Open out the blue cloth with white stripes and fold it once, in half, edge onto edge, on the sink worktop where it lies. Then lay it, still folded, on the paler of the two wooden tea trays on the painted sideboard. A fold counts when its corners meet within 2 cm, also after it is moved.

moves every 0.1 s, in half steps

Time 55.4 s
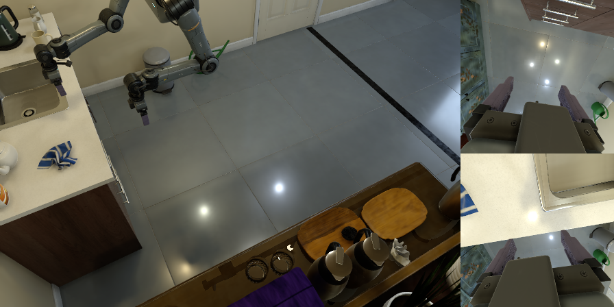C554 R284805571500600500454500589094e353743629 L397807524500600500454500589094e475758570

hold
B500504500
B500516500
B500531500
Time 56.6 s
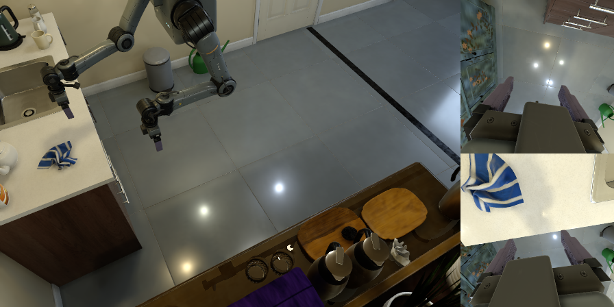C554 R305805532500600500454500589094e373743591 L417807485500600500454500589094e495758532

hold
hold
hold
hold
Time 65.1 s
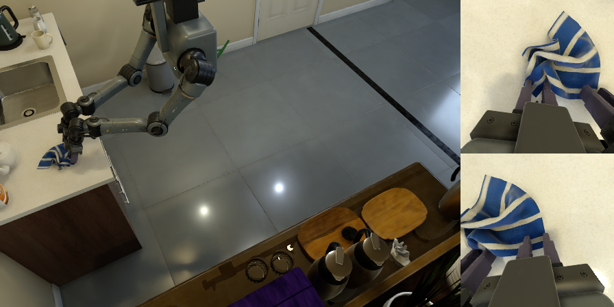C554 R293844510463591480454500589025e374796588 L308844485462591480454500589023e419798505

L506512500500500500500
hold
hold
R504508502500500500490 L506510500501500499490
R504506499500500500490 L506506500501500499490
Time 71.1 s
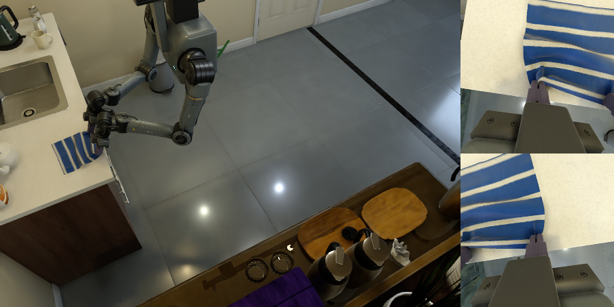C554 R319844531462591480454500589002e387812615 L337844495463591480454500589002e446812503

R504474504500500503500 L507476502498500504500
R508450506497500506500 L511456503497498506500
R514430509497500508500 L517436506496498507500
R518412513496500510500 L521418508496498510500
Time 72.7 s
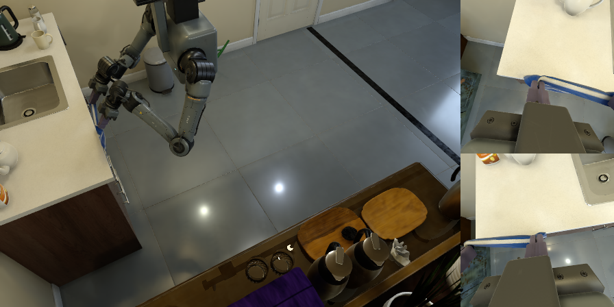C554 R334797538447580472454501589002e364801628 L352800502447580473454500589002e447805483

R411528455506500492500 L415528454504498490500
R408522452506500492500 L408522450503500492500
R406520454504502493500 L408522450503500492500
R406524454504502493500 L412526451504500493500
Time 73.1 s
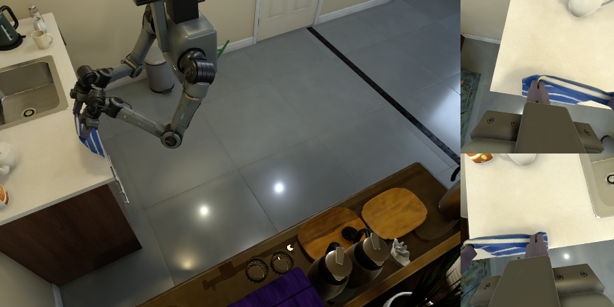C554 R312804527454585476454500589002e369802610 L331807491454585476454500589002e434804495

R409532454504500493500 L413534453504500493500
R415542457503500494500 L415544454503498494500
R418550460504500496500 L419550456503498494500
R429552466504500496500 L430550462503500494500
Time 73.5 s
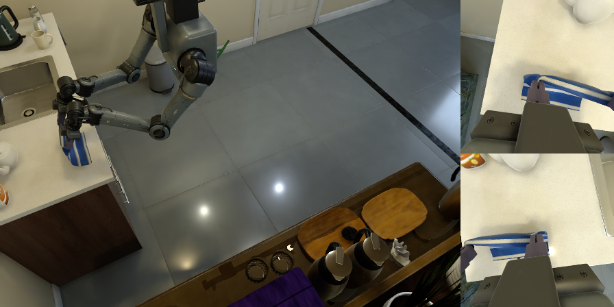C554 R293813518459589479454500589002e369796594 L312816481459588479454500589002e420797501

R446550472503500494500 L447548470503500494500
R478548488503500494500 L479546487503498494500
R508544506504500496500 L511540503502498496500
R542544524503500497500 L542536521502500496500
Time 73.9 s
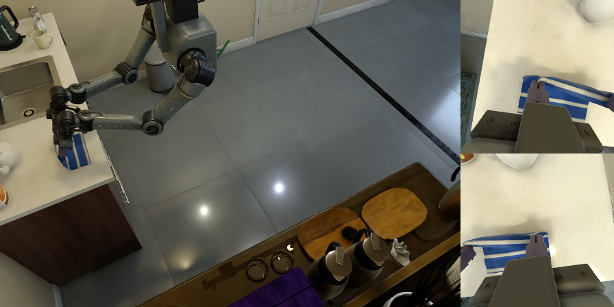C554 R287822514462591480454500589002e369793588 L305824478462590480454500589002e415794503

R560540534 L562534530
R560536534 L564530530
R552532528 L556524527
R536522521 L536516518499498501500
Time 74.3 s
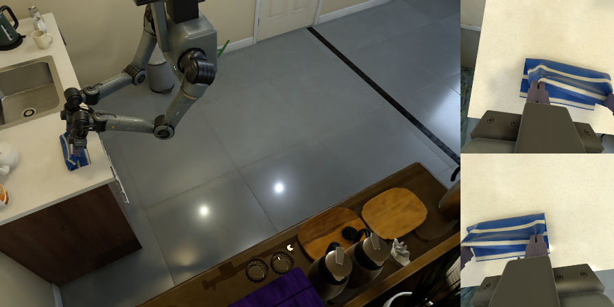C554 R300831521463591480454500589002e377802598 L319832485463591481454500589002e427803504

R521514513 L524510510
R510506507 L513506505
R503502503
hold
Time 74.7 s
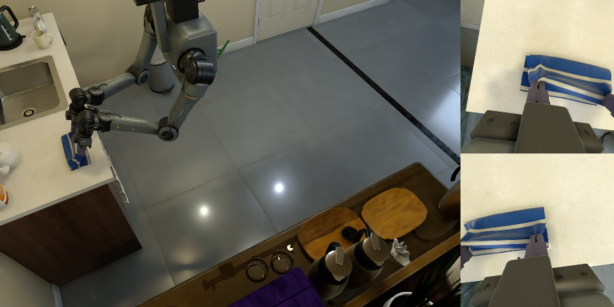C554 R304833523463591480454500589002e379804600 L322833487462590480454500589002e430805504

hold
R501506501 L504506499
R503512503500500503500 L508512500
R507520504500498503500 L511522503
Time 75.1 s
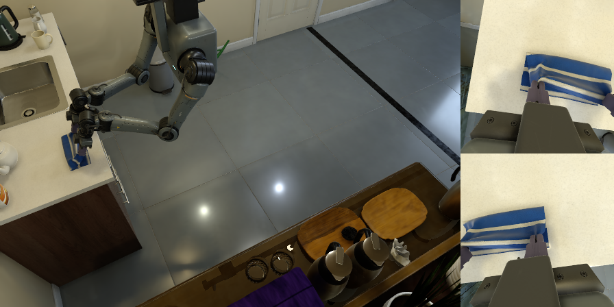C554 R304834523463591480454500589002e379805601 L323834487462590480454500589002e431805504

R510526507 L514528503500498500500
R508532506 L514530503499496499500
R507532504 L513532502
R504526504 L508528500
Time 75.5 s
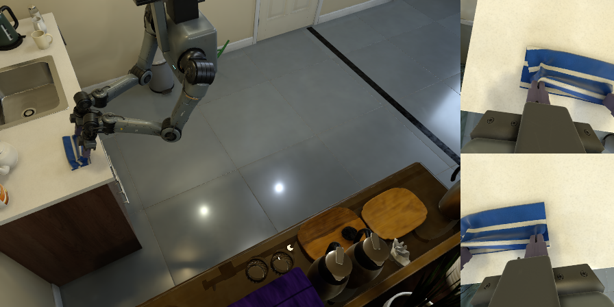C554 R306840523462590480453500588002e382807603 L325839488463591480453500588002e434807504

R503520503500498500500 L506522500
R499514501 L501514499
R499510501 L501508499
L501504499
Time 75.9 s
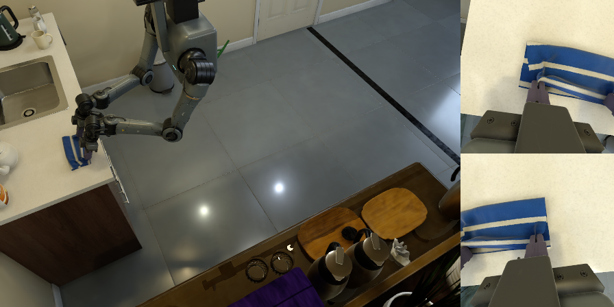C554 R306843524463590479452501588002e384807603 L326843488463591480453501588002e435808505

hold
hold
R496502504503500500531 L502502496501498499531
R496502507 L504502493
R494502511 L506502489
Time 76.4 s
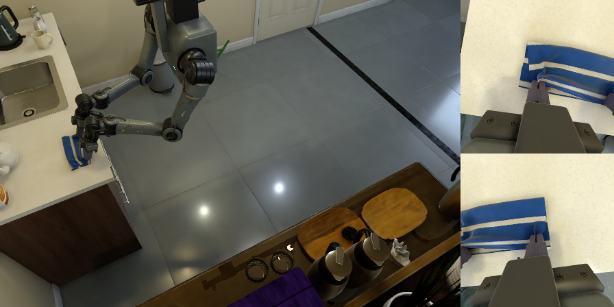C554 R306843524463590480452500588002e384807603 L326844488463591480452500588002e435808505

R494502514 L509502486
R494502514 L507502487
R496498510 L506498489
R496484507 L504482493501500501500
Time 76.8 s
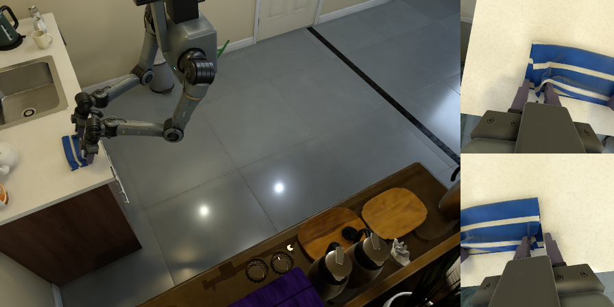C554 R305843527463591480452500588033e384808604 L327843485464591480452500588033e436808504

R498468504 L501468499
R500462500 L500464503
R503468497 L500468503
R503482497 L501482501
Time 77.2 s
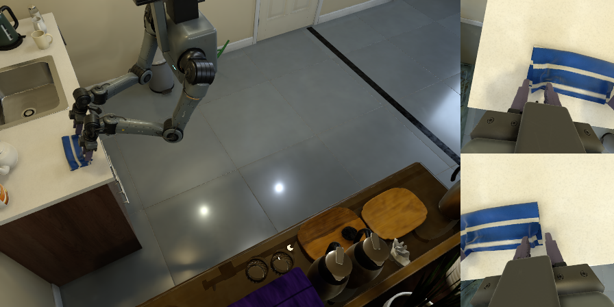C554 R305836527463591480452499588033e382807605 L328836485463591480452499588033e435808503

hold
hold
hold
hold
L501504501500506500491
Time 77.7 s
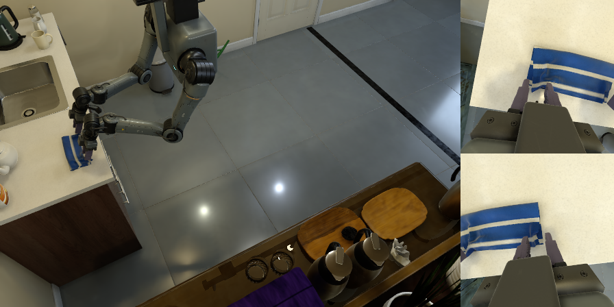C554 R305836527463591480452499588033e381807605 L328836485463591481453499588033e435807503

L503510503499514501500
R501500501 L506516503497522500500
L506520503499524499500
L503524503500518500500
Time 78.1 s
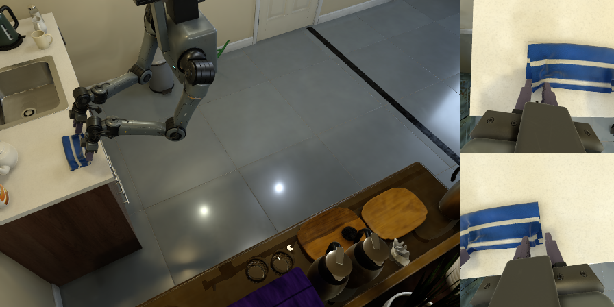C554 R305836527463591480452499588033e381807605 L329840486460591486467500594024e437809507

L500524503500510500500
L499520499500504500500
L499514499
hold
